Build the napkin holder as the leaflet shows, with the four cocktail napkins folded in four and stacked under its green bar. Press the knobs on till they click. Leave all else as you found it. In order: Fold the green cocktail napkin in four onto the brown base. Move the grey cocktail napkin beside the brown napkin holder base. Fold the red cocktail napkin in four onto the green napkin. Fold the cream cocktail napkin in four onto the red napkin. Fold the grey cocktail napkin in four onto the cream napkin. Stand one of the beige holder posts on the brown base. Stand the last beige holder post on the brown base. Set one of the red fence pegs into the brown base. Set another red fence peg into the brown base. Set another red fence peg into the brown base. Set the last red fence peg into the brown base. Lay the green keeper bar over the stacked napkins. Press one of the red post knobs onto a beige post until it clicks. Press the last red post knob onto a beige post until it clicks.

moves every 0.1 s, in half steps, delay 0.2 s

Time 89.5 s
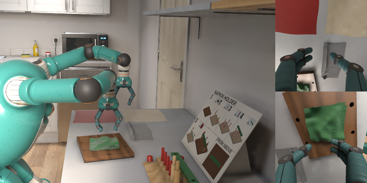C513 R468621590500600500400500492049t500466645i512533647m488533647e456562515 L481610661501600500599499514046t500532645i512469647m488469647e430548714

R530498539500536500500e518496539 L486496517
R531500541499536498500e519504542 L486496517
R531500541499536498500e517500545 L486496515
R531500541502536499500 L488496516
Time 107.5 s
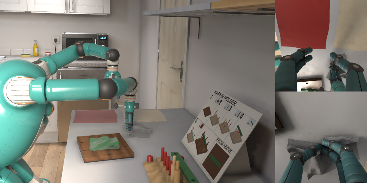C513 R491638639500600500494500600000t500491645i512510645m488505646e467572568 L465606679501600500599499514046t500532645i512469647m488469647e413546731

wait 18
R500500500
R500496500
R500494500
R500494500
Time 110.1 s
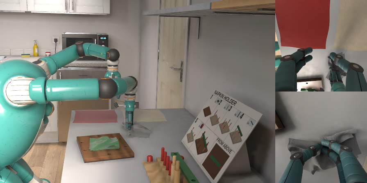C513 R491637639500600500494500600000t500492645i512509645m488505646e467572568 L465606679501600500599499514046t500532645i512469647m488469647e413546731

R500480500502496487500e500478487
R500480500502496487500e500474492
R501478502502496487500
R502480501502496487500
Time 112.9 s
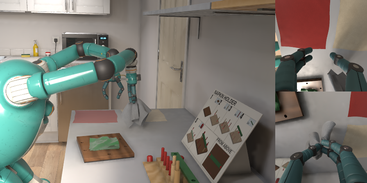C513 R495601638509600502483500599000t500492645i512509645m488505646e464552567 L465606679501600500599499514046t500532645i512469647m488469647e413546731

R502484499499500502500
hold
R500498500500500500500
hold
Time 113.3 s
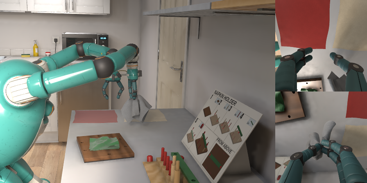C513 R495596638507600501482500598000t500492645i512509645m488505646e463550569 L465606679501600500599499514046t500532645i512469647m488469647e413546731

hold
hold
hold
hold
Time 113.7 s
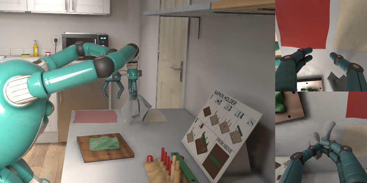C513 R495596638507600501482500598000t500492645i512509645m488505646e463550569 L465606679501600500599499514046t500532645i512469647m488469647e413546731

hold
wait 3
R507508488501500504500
R513516475502500506500
R516520470504500507500
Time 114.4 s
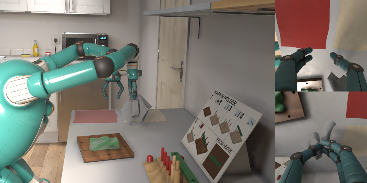C513 R495596638507600501482500598000t500492645i512509645m488505646e463550569 L465606679501600500599499514046t500532645i512469647m488469647e413546731

R514520471504500507500
R514520471504500507500
R514520471504500505500
R514520471503500503500
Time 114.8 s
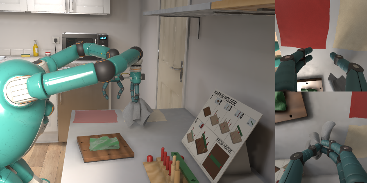C513 R498600632502600504483497598000t500492645i512509645m488505646e465553563 L465606678501600500599499514046t500532645i512469647m488469647e413546731

R512522471505500503500
R510520472507500502500
R510520470507500502500
R510520470506500500500e502508464
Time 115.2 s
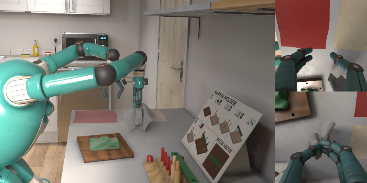C513 R501605626499600508483492598000t500492645i512509645m488505646e466557555 L465606679501600500599499514046t500532645i512469647m488469647e413546731

R510522470506500500500e499508461
R510520470507500502500
R510520470507500502500
R510522472504500501500
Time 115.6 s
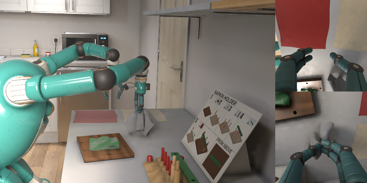C513 R503609619498599513483487598000t500492645i512509645m488505646e466560547 L465606679501600500599499514046t500532645i512469647m488469647e413546731

R509522474504500501500
R507522475507500502500
R507522475507500502500
R506522477506500500500
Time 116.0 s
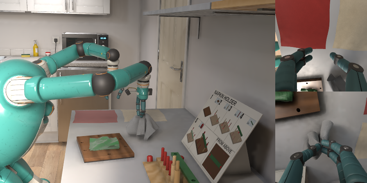C513 R505614613497599517483483597000t500492645i512509645m488505646e466563540 L465606679501600500599499514046t500532645i512469647m488469647e413546731

R504524480506500500500
R506524479506498500500
R506524477507500502500
R504522480507500502500
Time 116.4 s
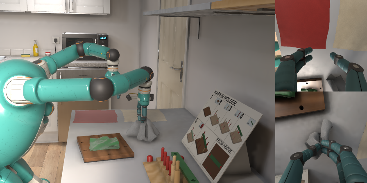C513 R506618609496598521483478596000t500492645i512509645m488505646e465566536 L465606679501600500599499514046t500532645i512469647m488469647e413546731

R504522480506500500500
R504522480506500500500
R504522480507500502500
R504522480
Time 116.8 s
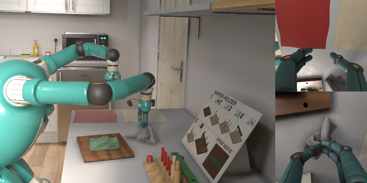C513 R508623605496596526483473595000t500492645i512508645m488505646e464569530 L465606679501600500599499514046t500532645i512469647m488469647e413546731

R504522480502500501500
R503520482502500501500e493504483
R503518482504500499500
R503518482504500499500
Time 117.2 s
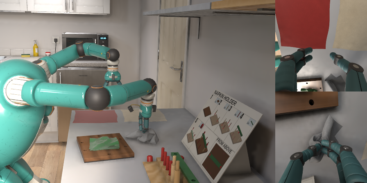C513 R508628600494595530483470594000t500492645i512508645m488505646e462573526 L465606679501600500599499514046t500532645i512469647m488469647e413546731

R503520482504500501500
R503520482
R504518484502500501500
R502512491
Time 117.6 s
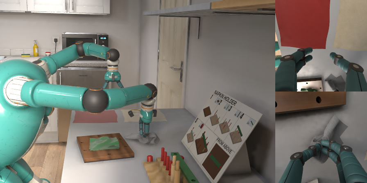C513 R509632596494594533483467593000t500492645i512508645m488506646e461575522 L465606679501600500599499514046t500532645i512469647m488469647e413546731

R501504496
hold
R500500500
hold
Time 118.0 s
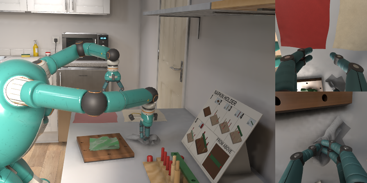C513 R509634595494594534483466593000t500492645i512508645m488506646e460576521 L465606679501600500599499514046t500532645i512469647m488469647e413546731

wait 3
Rt500512494i500495498m500490495
Rt500499498i500505500m500503499
Rt500482501i500519502m500520501
Rt500473501i500525502m500527500
Rt500476501m500524500
Rt500486500m500513500
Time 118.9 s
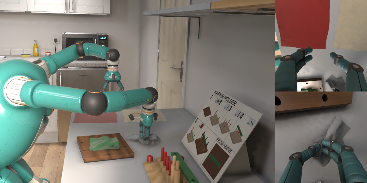C513 R509634595494594533483466593017t500483645i512519646m488516647e460575522 L465606679501600500599499514046t500532645i512469647m488469647e413546731

Rt500495500
Rt500499500
R500498500
hold
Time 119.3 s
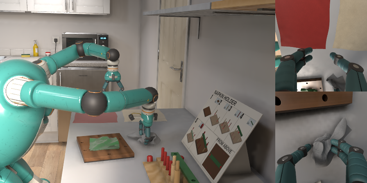C513 R509634595494594533483466593052t500464645i512534647m488533647e460575522 L465606679501600500599499514046t500532645i512469647m488469647e413546731

hold
R502496499498500499500
R501494498496500499500
R499494498496500499500
R499494498496500499500
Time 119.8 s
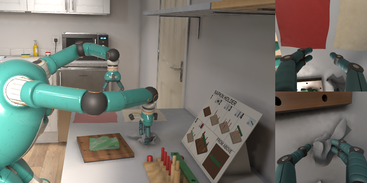C513 R510633595495594532483467593052t500464645i512534647m488533647e461575522 L465606678501600500599499514046t500532645i512469647m488469647e413546731

R499490498494500500500
R501482498489500499500
R501472498484500496500
R501460498482500495500
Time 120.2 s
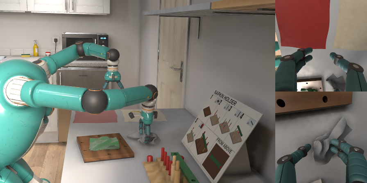C513 R510632594495596528483471594052t500464645i512534647m488533647e461573523 L465606678501600500599499514046t500532645i512469647m488469647e413546731

R500450500480500496500
R493448506480494497500
R479460513487482498500e503470518
R469472515493470496500e500478506
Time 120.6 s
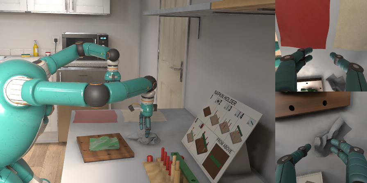C513 R510624593498599517482483597052t500464645i512534647m488533647e462568527 L465606679501600500599499514046t500532645i512469647m488469647e413546731

R464478519495466497500e499484504
R463476522495466497500e500484508
R463478522495464497500
R464476519495464497500
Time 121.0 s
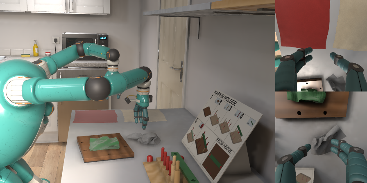C513 R503616597498600508461491592052t500464645i512534647m488533647e463562530 L465606678501600500599499514046t500532645i512469647m488469647e413546731

R464480519496466499500
R463478522495466497500
R463478522495466497500
R464478519495466497500
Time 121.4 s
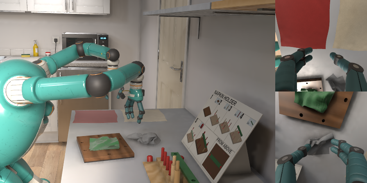C513 R496612601498600505441495581052t500464645i512534647m488533647e463560531 L465606679501600500599499514046t500532645i512469647m488469647e413546731

R464478519496466499500
R468480518496470499500
R482490510498484499500
hold
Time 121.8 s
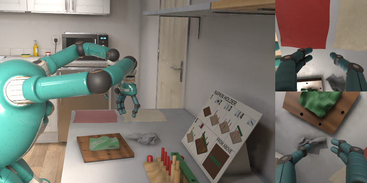C513 R487607605500600500421499561052t500464645i512534647m488533647e463557535 L465606679501600500599499514046t500532645i512469647m488469647e413546731

hold
hold
hold
B500503500
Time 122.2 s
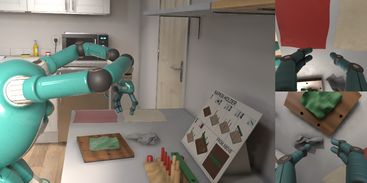C513 R486606606500600500418500557052t500464645i512534647m488534647e463557535 L465606678501600500599499514046t500532645i512469647m488469647e413546731

B500507500
B500512500
B500516500
B500520500
